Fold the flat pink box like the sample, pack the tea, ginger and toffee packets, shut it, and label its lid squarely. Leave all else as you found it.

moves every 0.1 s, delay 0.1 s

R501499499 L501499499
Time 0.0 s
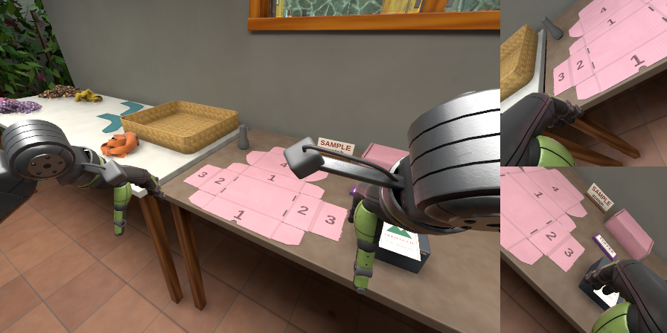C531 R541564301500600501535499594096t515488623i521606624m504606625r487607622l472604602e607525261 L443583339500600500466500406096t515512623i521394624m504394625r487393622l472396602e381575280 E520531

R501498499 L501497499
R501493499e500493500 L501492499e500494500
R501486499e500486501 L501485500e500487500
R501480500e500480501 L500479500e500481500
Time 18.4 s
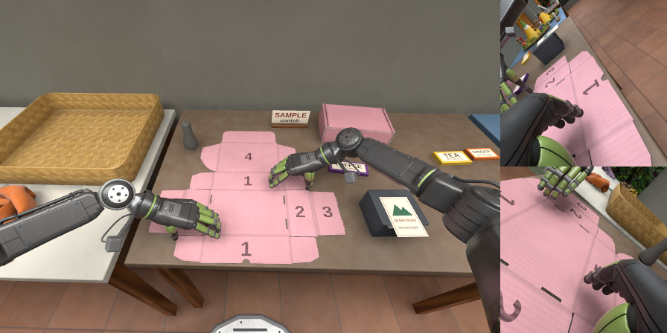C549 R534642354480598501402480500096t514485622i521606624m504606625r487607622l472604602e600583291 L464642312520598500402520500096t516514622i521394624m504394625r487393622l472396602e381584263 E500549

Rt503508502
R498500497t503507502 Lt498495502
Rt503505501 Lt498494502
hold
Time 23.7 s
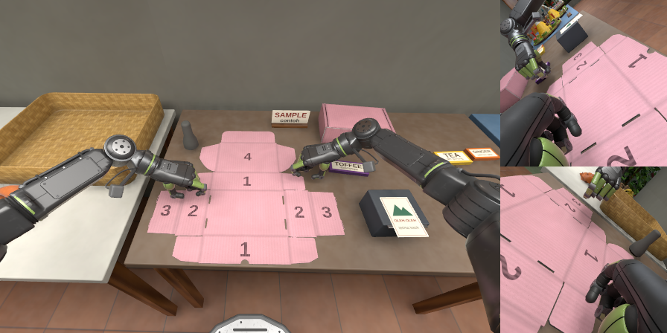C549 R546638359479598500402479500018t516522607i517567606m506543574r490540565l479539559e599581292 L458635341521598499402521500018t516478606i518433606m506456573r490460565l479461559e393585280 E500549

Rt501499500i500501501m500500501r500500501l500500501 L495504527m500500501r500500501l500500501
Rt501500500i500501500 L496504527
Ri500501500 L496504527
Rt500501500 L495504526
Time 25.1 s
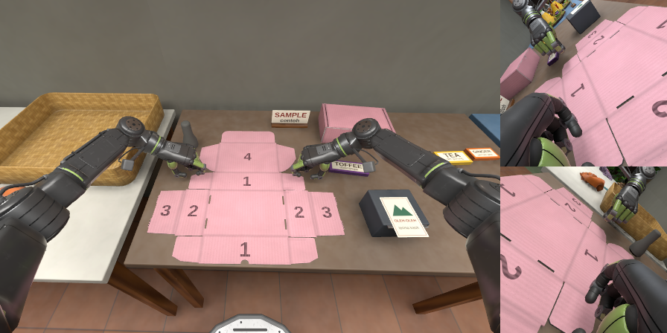C549 R546639359479598500402479500018t517524606i517570607m506543574r490540566l478539560e599581292 L455639360521598500402521501018t517476606i517430608m506456574r490460566l479461560e407585292 E500549

hold
hold
R500511499500501500500 L500512499
R499523499e490508503 L499523499
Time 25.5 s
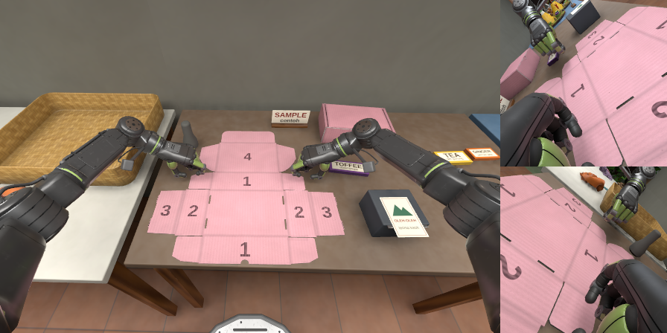C549 R546642359479598500402479501018t517524606i517570607m506543574r490540566l478539560e599582292 L455643360521598500402521501018t517476606i517430608m506456574r490460566l479461560e408586293 E500549

R499523499 L499523499
R500515499 L500515499
R500508498 L500507498
L500504498
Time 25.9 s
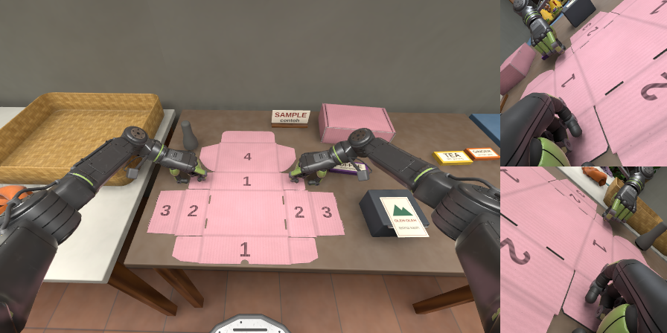C549 R546647360479598501402479501017t517524606i517570607m506543574r490540566l478539560e596584293 L454648361521598500402521501018t516476606i517430608m506456574r490460566l479461560e411588293 E500549

hold
R500504499
R499504499t501499501 L502504498e501498502
R494504499 L507504498
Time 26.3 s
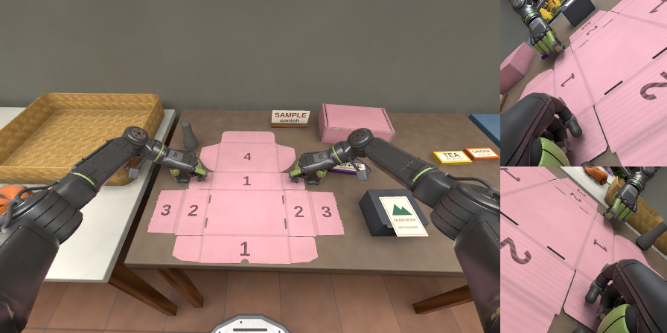C549 R545647360480598501402480501017t517524606i517570607m506543574r490540566l478539560e596584294 L454648361520598500402520501018t517476606i517430608m506456574r490460566l479461560e411588294 E500549

R489504499 L513503498
R487504498t500499501 L515503498t501501501
R487504498 L513504497
Rt499500501 L513504497t500499501
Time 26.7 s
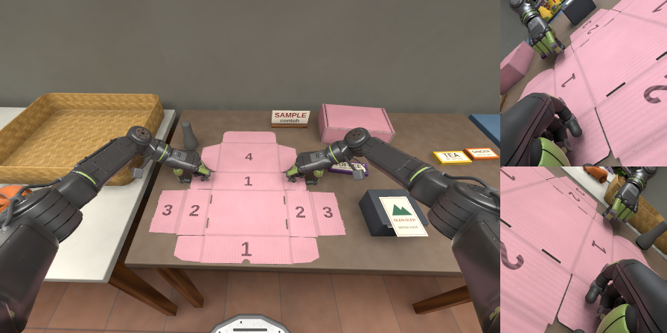C549 R543647361481598501402481502020t518521606i517570607m506543574r490540566l478539560e595584295 L457648362519598501402519500021t517479607i517430608m506456574r490460566l479461560e412588295 E500549

R489505497t499502501 Lt500497501
R489505497 Lt500495500
Rt498504500
Rt498506500 Lt500492499
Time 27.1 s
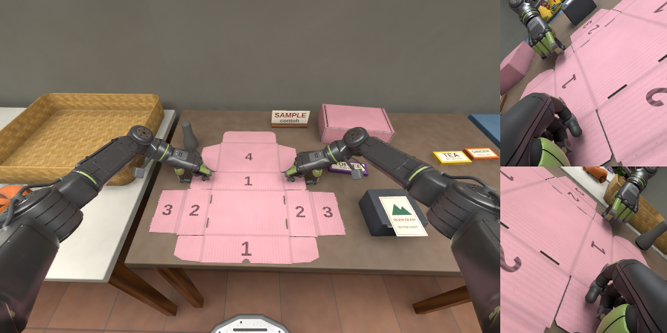C549 R543647361481598501402481502022t518519607i517570607m506543574r490540566l478539560e595584295 L458647362519598501402519500023t517481607i517430608m506456574r490460566l479461560e412588295 E500549

Lt500491499
Rt498508499 Lt500490498
Rt498509499 Lt501489498
Rt498510498
Rt498511498 Lt501488498
R492505498t498512498 L509504498
R497501497t498513498 L504501498
R500496497 L500496498t501488499
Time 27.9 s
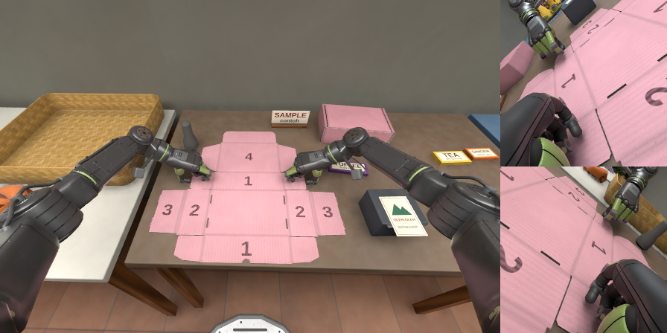C549 R543647360481598501402481502021t516521607i517570607m506543574r490540566l478539560e595584294 L457647361519598500402519501022t517480607i517430608m506456574r490460566l479461560e412588295 E500549

R500491498 L500492498
R497486498 L502486497
R493483497t501507498 L506482497t500492498
R490481497t502506499 L510481497t500493498
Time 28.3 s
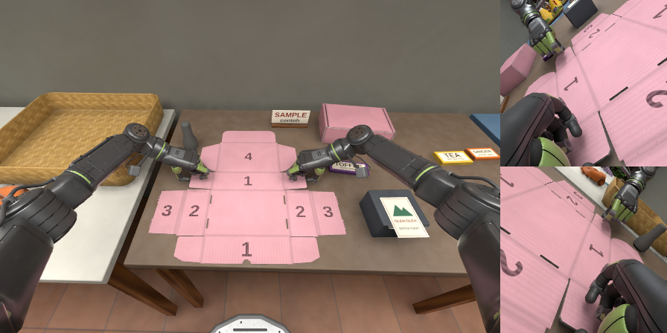C549 R543643359480598500402480502017t514525607i517570607m506543574r490540566l478539560e598582292 L457643360520598500402520501018t517476608i517430608m506456574r490460566l479461560e409586293 E500549

R486481498t502505499 L514481498t500494498
R483481498e499491505 L517481498t501494498
R479482498t502506499 L522482498
R475485498 L526485498
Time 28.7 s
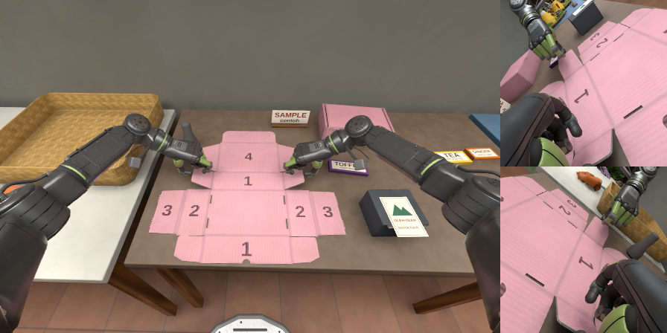C549 R538634360480598501402480502018t515524606i517570607m506543574r490540566l478539560e598578294 L462635361520598500402520501019t516477606i517430608m506456574r490460566l479461560e408584294 E500549

R472491498499500502500t503506500 L528490498499501498500
R472497498499500503500t503504501 L528497498499501496500
R473506497499499505500 L527505498500500495500t501499502
R475512497500500506500t503497502 L525512497500500494500t501503502e512509502
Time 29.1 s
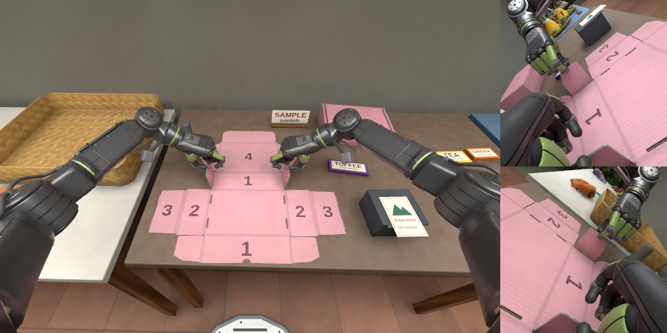C549 R527631360475597500403475501010t517531604i517570607m506543574r490540566l478539560e594579297 L474631361525597500403525501010t517468603i517430608m506456574r490460566l479461560e412585296 E500549

R478514498500500507500t502494503 L522514497499500493500t501506504
R480508499500500508500t501495501 L521508498500500492500t501505502
R483510498500500507500t500496501 L518509498500500493500t500504502
R485512498501500507500t500497501 L515513497500500494500t500504501
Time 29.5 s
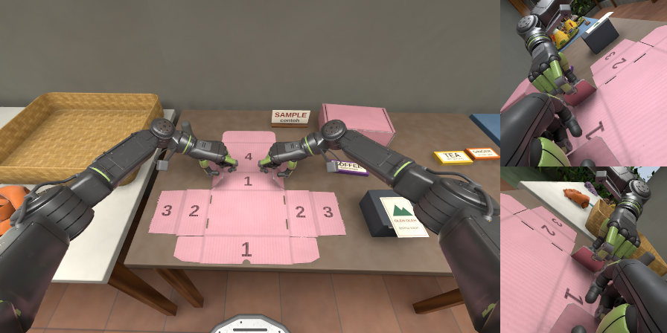C549 R518636360465594500406465501017t519525606i517570607m506543574r490540566l478539560e589585296 L483637360535594499406535501017t518475607i517430608m506456574r490460566l479461560e417590295 E500549

R489514498501500507500t499498501 L511514498500500493500
R493514499500500506500 L507514499500500494500t500502500
R495513499500500504500 L504512499500500496500t499501500
R497511499500501502500t499499500 L502510499500500497500
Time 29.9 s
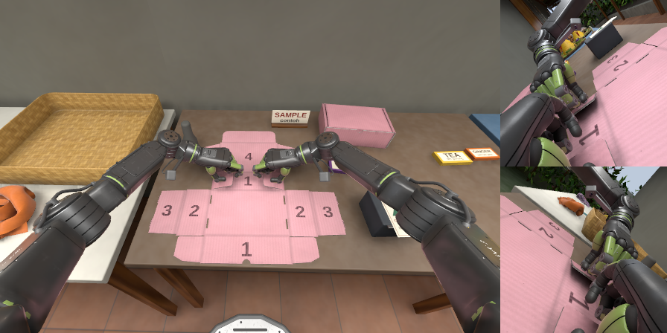C549 R513643360457590500410457501019t518523607i517570607m506543574r490540566l478539560e583591296 L487643360543590499410543501020t517478607i517430608m506456574r490460566l479461560e423594295 E500549

R499507499 L502508499
R499509498500500501500e494501502 L502509499t499499500
Rt499500500e495501502
Lt499499500
